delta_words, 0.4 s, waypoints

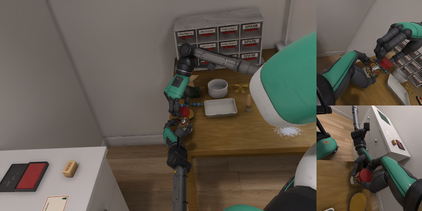R -18 656 777, 0 100 0, -65 0 -76, 38, tips 19 18 124, 25 72 126, 8 69 125, -10 43 56, -22 42 51. L -20 723 767, 55 26 79, 82 1 -57, 47, tips 15 -17 124, 23 -79 126, 6 -79 125, -10 -43 56, -22 -42 51. Camera 771, -10 62 78, 99 16 0

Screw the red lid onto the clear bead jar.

R left 3 down 3 close 15t504546481i496474492m498480491r500500500l500500500 L down 1 tipaway 0 close 15t504455482i498525495m499522493r500500500l500500500
